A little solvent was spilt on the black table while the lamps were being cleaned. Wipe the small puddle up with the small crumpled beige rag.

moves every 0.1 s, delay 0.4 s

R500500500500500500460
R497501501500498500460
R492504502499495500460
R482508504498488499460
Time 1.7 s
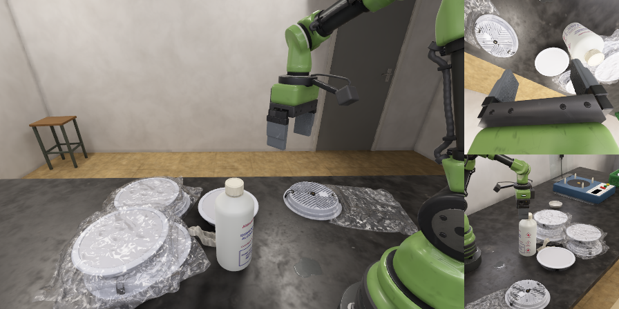C525 R531541356500600500431500428094

R470513507497481498474
R458518510496472498500
R450524512495466499500
R446528511494462500500
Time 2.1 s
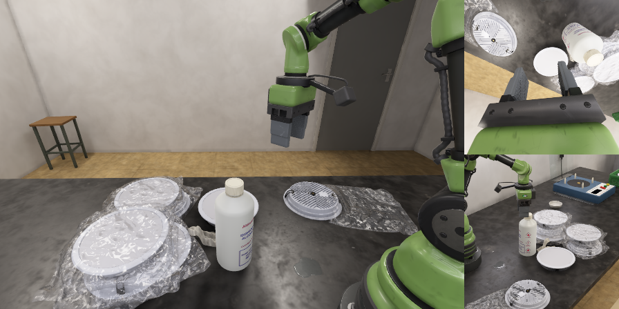C525 R529542357500600500433500425054

R445532510494460501500
R448535508494459502500
R451538506494458503500
R455541503494458504500
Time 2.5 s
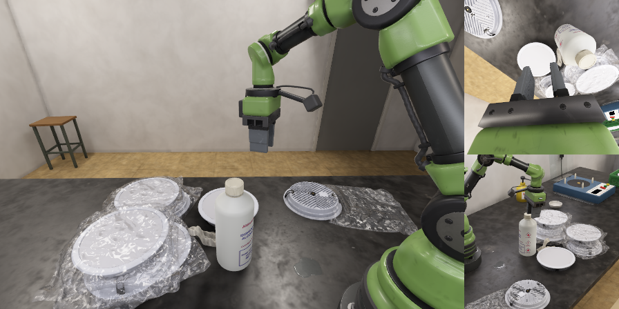C525 R514549360504600495462497407028

R459545500494459505500
R465549496495459506500
R470554492496459507500
R477554490497462507500
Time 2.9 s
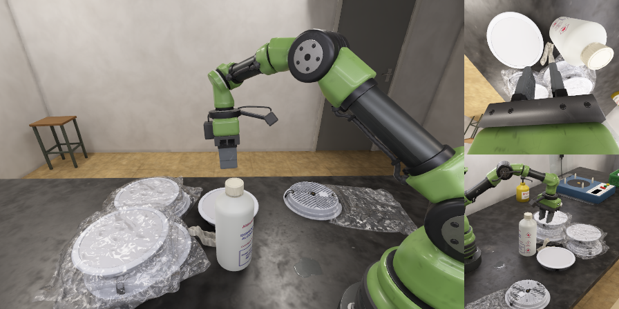C525 R496561363506599489512489401028

R483552489497468507500
R490542490498476506500
R495530492499484504500
R498517495500491502500
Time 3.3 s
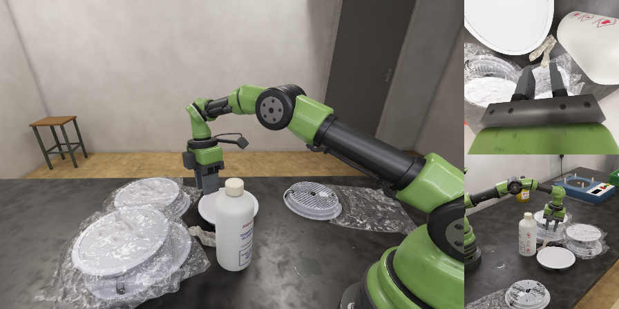C525 R484579361506599486559485420028

R499507499500496501500
R500502500
hold
hold
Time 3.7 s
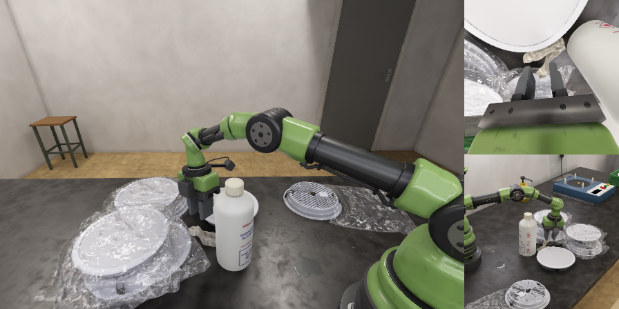C525 R481593357505599485579487441028

R500501500
R500504500
R500510499
R501518497
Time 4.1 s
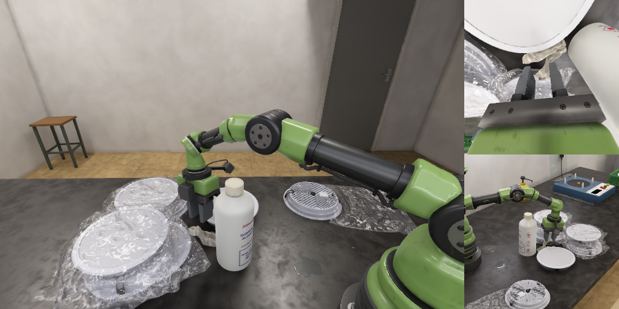C525 R480594357504599485581488442028

R501524496
R501525496
R501523497
R501518497
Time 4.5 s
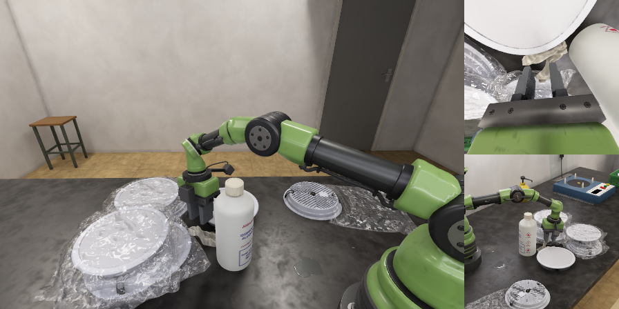C525 R480596357504599485581488442028

R500514498
R500509498
hold
hold
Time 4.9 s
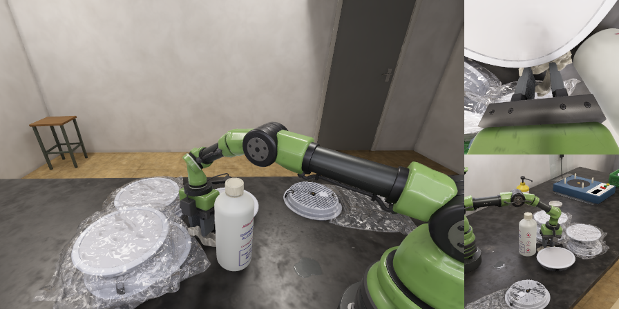C525 R481605356504599485581488442028

R500500500500500500490
R500500500500500500490
R500500500500500500490
R500500500500500500491
